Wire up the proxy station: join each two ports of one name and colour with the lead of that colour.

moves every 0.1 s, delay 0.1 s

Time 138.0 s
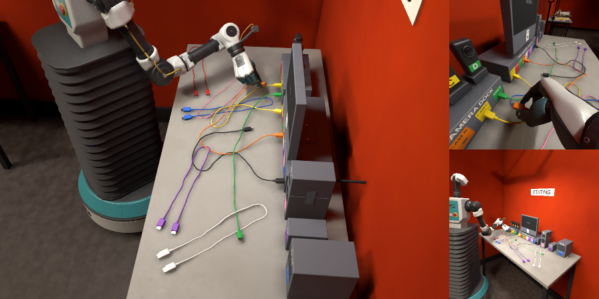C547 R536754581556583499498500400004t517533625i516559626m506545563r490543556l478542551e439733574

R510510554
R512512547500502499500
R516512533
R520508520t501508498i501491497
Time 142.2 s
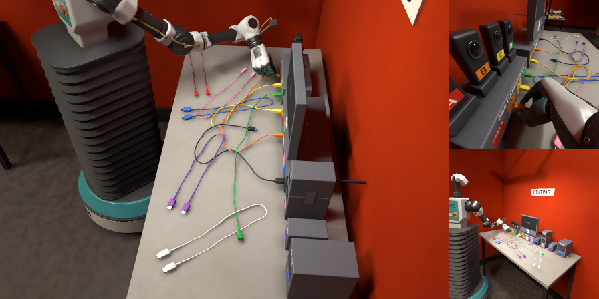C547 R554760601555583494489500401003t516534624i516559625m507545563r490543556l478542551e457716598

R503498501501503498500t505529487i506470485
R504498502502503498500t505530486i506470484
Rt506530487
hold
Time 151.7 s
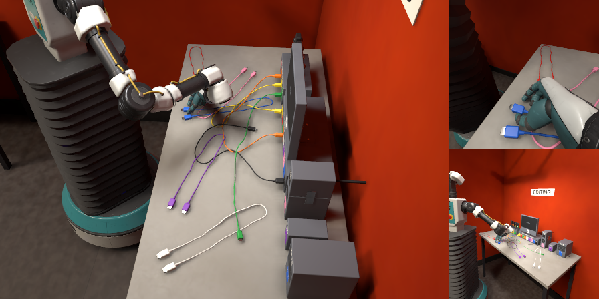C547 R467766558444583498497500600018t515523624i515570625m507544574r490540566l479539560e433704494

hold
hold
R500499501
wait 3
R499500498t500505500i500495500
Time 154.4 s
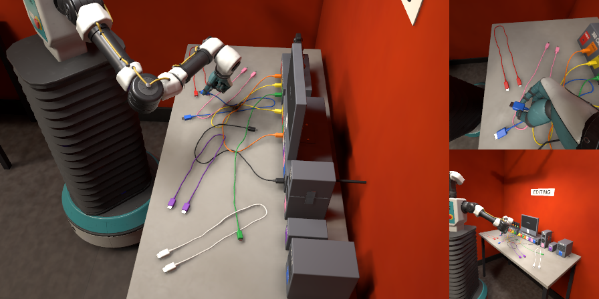C547 R487748560442581492548543577006t515532625i516561626m507544566r491541558l479540553e441696494

R531497489488529493500t501510497i501490497m500501498
R529499485489529493500t502512496i502488496r499501499l500501499
R525500484490526494500t502514496i502487496r500501499l500501499
R515499488493517496500t502515495i503485495
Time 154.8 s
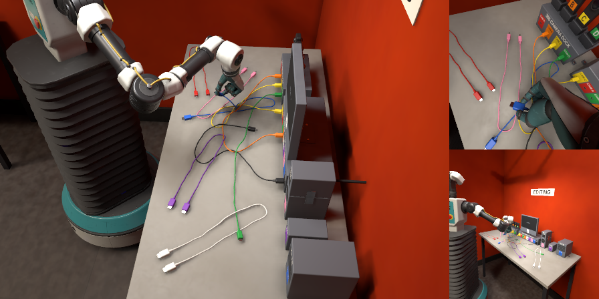C547 R500748556447585501577547543006t515532624i515561626m507545563r490541557l478541552e442697495

Rt502517494i503483494r500501499
R500499500499501499500t501515495i502485495r500501499
Rt501509497i501490497
Rt501508498i501491498
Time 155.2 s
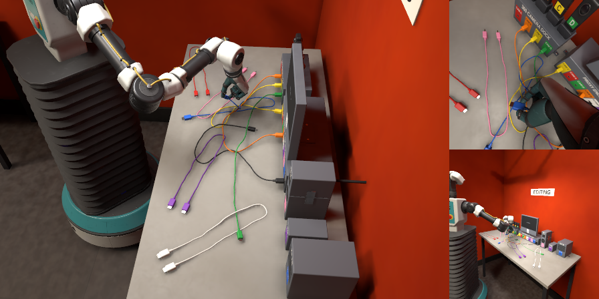C547 R504748553451587504584546528005t516533624i516561626m507545563r490543556l478542551e442697495

R503499495497506498500t501509498
R512499485493516496500i501491497m500500501
R517499475490524494500r500500501
R518499470489528493500
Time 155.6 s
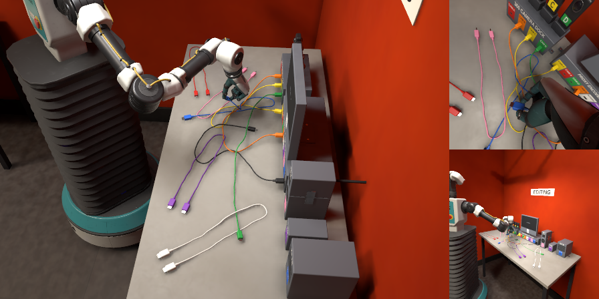C547 R506748550453588504587545518006t516532624i516561626m507545563r490543556l478542551e441697495

R515498468489529492500
R513497468489528492500t501510497i501490497
R512496467489527491500t501509498
R511496466489527490500t501510497
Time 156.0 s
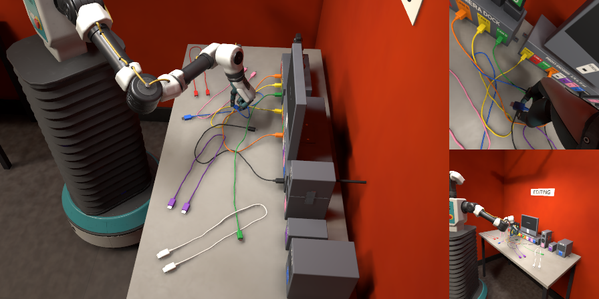C547 R513749537465593507590536476006t516532624i515561626m507545564r490543557l478542551e440695493

R510495466490528489500t501509498r500500499
R508495466492527488500t501511497i502489497m500500499
R509495466493527487500t501509498i501491498
R509495465494526486500t501509497
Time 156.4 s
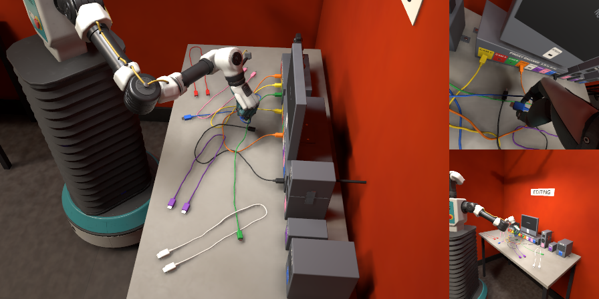C547 R519748523481598505577518439006t515532625i515561626m507545563r490543556l478542551e439693490

R509497465495526484500
R510499466496525482500m500500501
R511502466499525481500
R511505464501524481500
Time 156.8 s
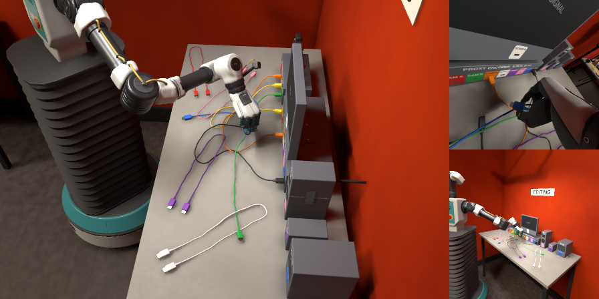C547 R524747509504600500552498415006t516533624i515562626m507545563r490543556l478542551e438691488

R512508463502522480500
R511512462504521479500
R509516463506519480500i502489497
R507517464507517481500t500511497i502487496
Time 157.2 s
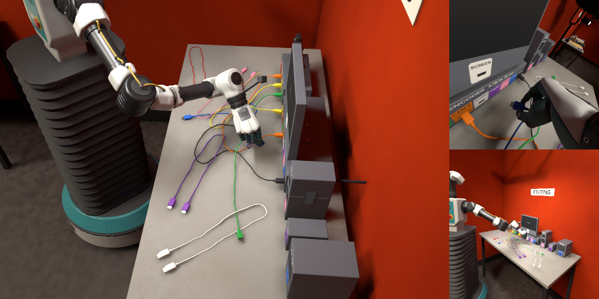C547 R530751493531595498521491403006t516533624i515562626m507545563r490543556l478542551e436692487

R505516469506514484500t500509498i502489497m500500499
R504514475505511486500t500511497i502487496
R508510482504508490500t500510498i502490497
R514508487503505494500
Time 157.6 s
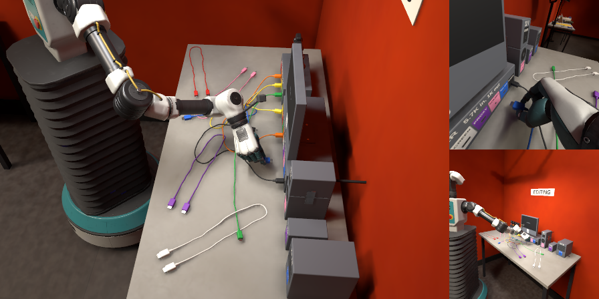C547 R533758480552586497499497400006t516532624i515561626m507545563r490543556l478542551e433696488

R518505491t499509497i501491497
R516503496t499512497i501490497
R511500500t499510497i501491497
R504499501m500500501
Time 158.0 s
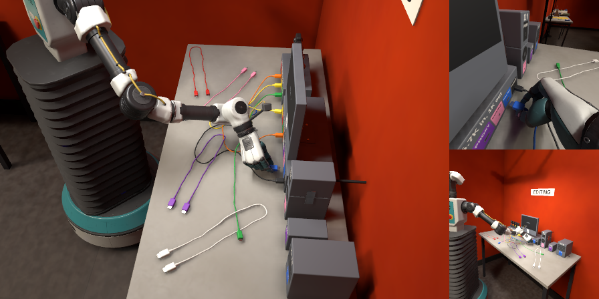C547 R540761476556583497494501400006t516532625i515561626m507545563r490543556l478542551e435704495

hold
hold
hold
hold
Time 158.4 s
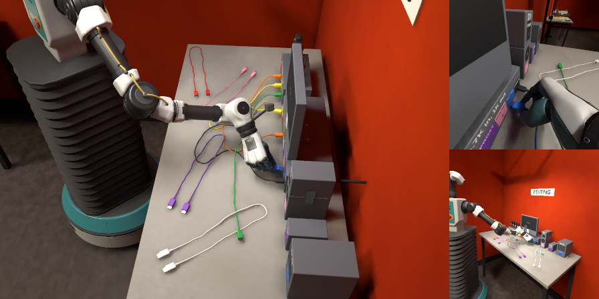C547 R541761476556583497494500400006t516532625i515561626m507545563r490543556l478542551e436705497

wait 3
R498497498500499500500i502490497
R498496496500498500500t498511497
R499496496m500500499
R499497498500498500500
